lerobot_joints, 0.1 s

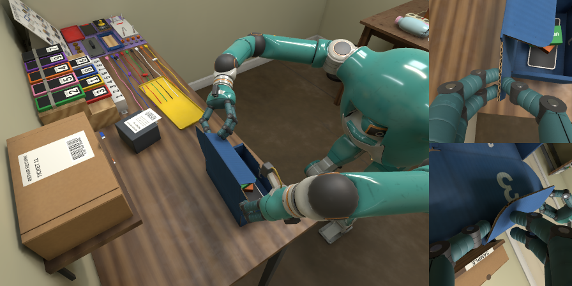R joints 105 71 -53 89 108 -36 -84, 702 -94 198, 55 76 -35, -66 65 38, 23, tips 0 -21 145, 12 19 146, -12 19 147. L joints 134 49 -80 35 -56 84 -159, 732 141 183, 21 -52 -83, -98 -11 -18, 0, tips 0 8 145, 12 -7 146, -12 -6 146. Torso joints 315. Base. Camera 936 368 739, -29 -60 -75, -89 46 -2
{"right_j1.pos": 104.9, "right_j2.pos": 70.6, "right_j3.pos": -52.7, "right_j4.pos": 89.3, "right_j5.pos": 108.1, "right_j6.pos": -36.0, "right_j7.pos": -84.0, "right_grip.pos": 19, "right_thumb_x.pos": 0.0, "right_thumb_y.pos": -21.1, "right_thumb_z.pos": 145.4, "right_index_x.pos": 11.5, "right_index_y.pos": 19.3, "right_index_z.pos": 146.4, "right_middle_x.pos": -11.5, "right_middle_y.pos": 19.5, "right_middle_z.pos": 146.6, "left_j1.pos": 133.8, "left_j2.pos": 49.1, "left_j3.pos": -79.9, "left_j4.pos": 34.5, "left_j5.pos": -56.3, "left_j6.pos": 83.6, "left_j7.pos": -158.8, "left_grip.pos": 0, "left_thumb_x.pos": 0.0, "left_thumb_y.pos": 8.3, "left_thumb_z.pos": 144.8, "left_index_x.pos": 11.5, "left_index_y.pos": -6.6, "left_index_z.pos": 146.2, "left_middle_x.pos": -11.5, "left_middle_y.pos": -5.7, "left_middle_z.pos": 146.3, "t1.pos": 315.1, "forward.pos": 0.0, "left.pos": 0.0, "turn_left.pos": 0.0}

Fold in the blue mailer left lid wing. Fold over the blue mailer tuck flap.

{"right_j1.pos": 103.1, "right_j2.pos": 72.9, "right_j3.pos": -52.3, "right_j4.pos": 92.5, "right_j5.pos": 108.1, "right_j6.pos": -35.1, "right_j7.pos": -82.9, "right_grip.pos": 17, "right_thumb_x.pos": 0.0, "right_thumb_y.pos": -23.1, "right_thumb_z.pos": 145.4, "right_index_x.pos": 11.5, "right_index_y.pos": 14.9, "right_index_z.pos": 144.3, "right_middle_x.pos": -11.5, "right_middle_y.pos": 22.2, "right_middle_z.pos": 146.6, "left_j1.pos": 133.8, "left_j2.pos": 49.1, "left_j3.pos": -79.9, "left_j4.pos": 34.6, "left_j5.pos": -56.3, "left_j6.pos": 83.6, "left_j7.pos": -158.8, "left_grip.pos": 0, "left_thumb_x.pos": 0.0, "left_thumb_y.pos": -10.8, "left_thumb_z.pos": 134.0, "left_index_x.pos": 11.5, "left_index_y.pos": 7.4, "left_index_z.pos": 139.6, "left_middle_x.pos": -11.5, "left_middle_y.pos": 11.0, "left_middle_z.pos": 138.3, "t1.pos": 315.1, "forward.pos": -0.1, "left.pos": 0.0, "turn_left.pos": 0.0}
